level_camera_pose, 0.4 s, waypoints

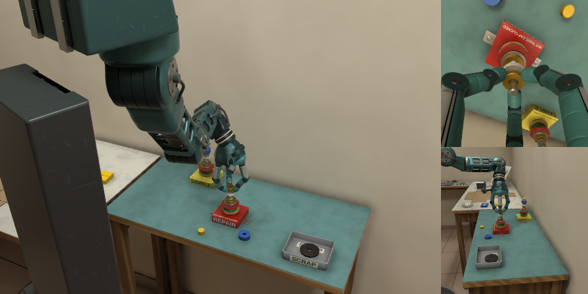R 15 826 1191, -1 100 0, -89 -1 46, 22, tips 0 -20 152, 15 9 152, -17 10 152. Base. Camera 949, -1 50 87, 100 2 0
R504706548499600500411499546022t500500500i500500500m500500500 B500500500

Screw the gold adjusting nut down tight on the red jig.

R504706548501600505489495599007t500518491i477487486m523487486
